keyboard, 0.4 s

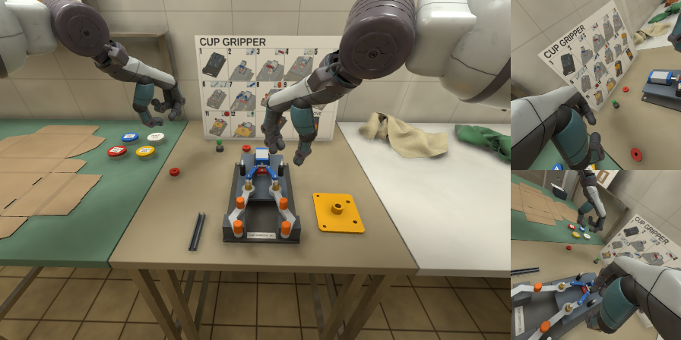R 67 262 421, 1 100 1, -61 0 79, 43, tips 21 27 153, 33 89 155, 9 91 154. L -232 266 563, 0 100 0, -52 0 -85, 8, tips 24 -38 133, 26 -78 136, 8 -54 93. Base. Camera 391, 0 60 80, 100 0 0

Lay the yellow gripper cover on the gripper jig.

R> d35 s13 q14 x16 thumb 1 9 -2 index 0 -9 -1 middle 0 -5 -1 L> x1
